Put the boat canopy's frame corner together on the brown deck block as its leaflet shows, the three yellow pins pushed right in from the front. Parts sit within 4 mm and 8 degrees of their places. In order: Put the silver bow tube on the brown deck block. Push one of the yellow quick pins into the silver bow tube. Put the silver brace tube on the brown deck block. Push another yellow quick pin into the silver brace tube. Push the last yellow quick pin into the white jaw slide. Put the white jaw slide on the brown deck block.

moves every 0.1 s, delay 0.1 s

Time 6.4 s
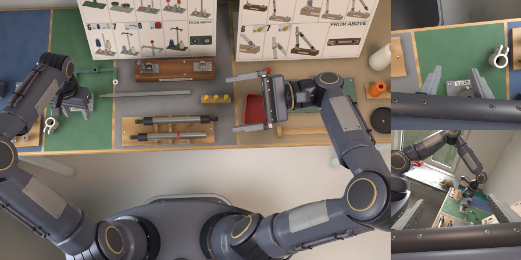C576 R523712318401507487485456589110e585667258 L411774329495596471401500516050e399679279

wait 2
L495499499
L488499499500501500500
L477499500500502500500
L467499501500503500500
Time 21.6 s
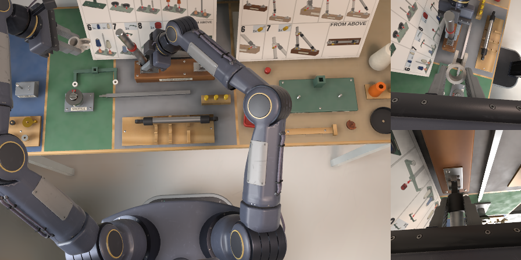C576 R462771371446584497503499400026e545706315 L427717360549587507521496402031e407673278

hold
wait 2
R501499498500500500520
hold
hold
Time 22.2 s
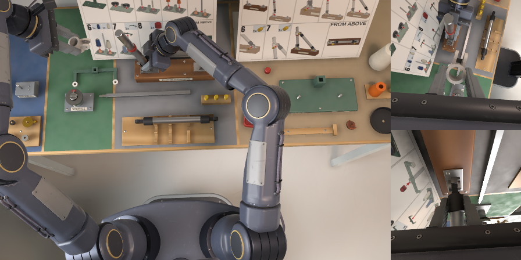C576 R462772371446584498503499400026e545706315 L427717360549587507521496402031e407673278

hold
hold
hold
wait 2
R504497499
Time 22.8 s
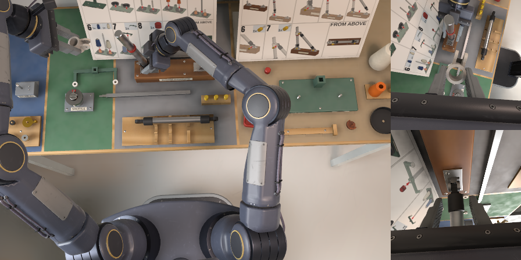C576 R462772371446584498503499400046e545706315 L427717360549587507521496402031e407673278

R508493499
R514488499500501500500
R520486499499503501482
R525486497495508501500
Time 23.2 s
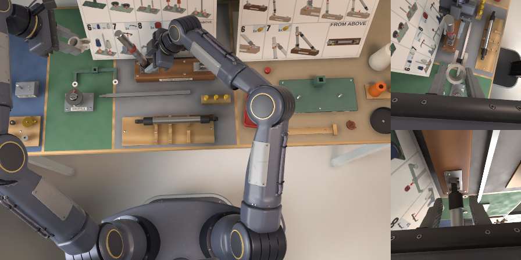C576 R467768371446584498502499400046e549703313 L427717360549587507521496402031e407673278

R527488495491513502500
R527494493488520503500
R526499491484525504500
R525501489482528504500
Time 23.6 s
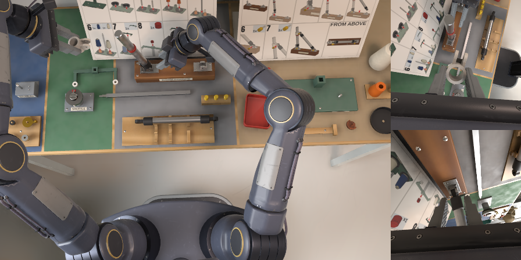C576 R477765369443582499480485403028e556699310 L427717360549587507521496402031e407673278

R525502489481528504500
R526503489480529504500
R525503489480528505500
R525503489479528505500
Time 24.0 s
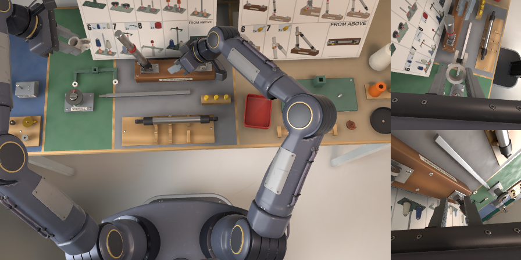C576 R487766365438579501446459427028e566694305 L427717360549587507521496402031e407673278

R525502489479527506500
R525502490479526506500
R526503490478526505500
R525503489478526505500
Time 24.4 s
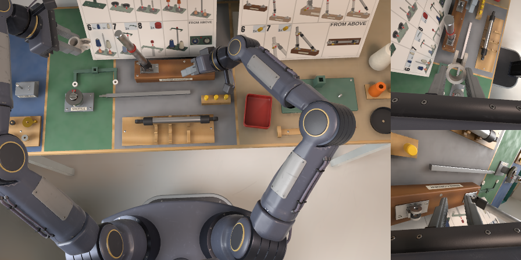C576 R497768361433574504429437468028e574690299 L427717360549587507521496402031e407673278

R525503489477526506500
R525502489477525507500
R526503490476525507500
R525503489476525506500
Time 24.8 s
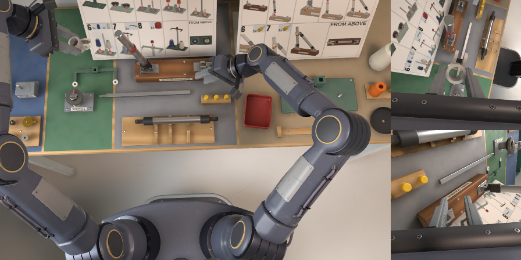C576 R508769357428569506432429518028e579688294 L427717360549587507521496402031e407673278

R525503489476524506500
R524502489476524507500
R525503490475523507500
R525503489475522507500e511501492
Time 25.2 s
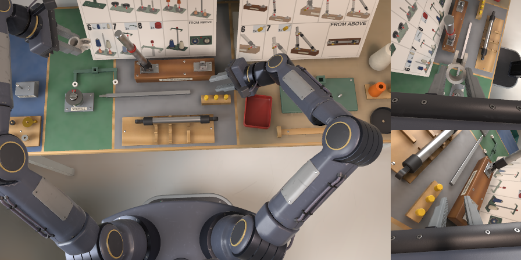C576 R518770353424565508454438563028e584686289 L427717360549587507521496402031e407673278

R524503489475522507500
R524502489475522508500
R525502490474522508500
R524503490474520508500
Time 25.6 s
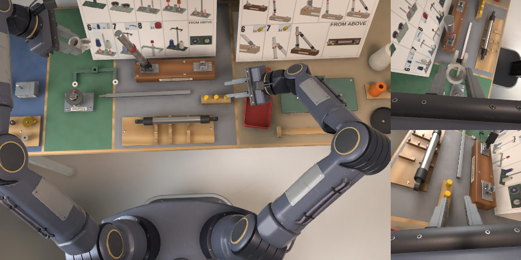C576 R529772349420560510485464592028e588685285 L427717360549587507521496402031e407673278

R522503490476518507500
R518502492481515506500
R512501494486511504500
R507500496492506503500
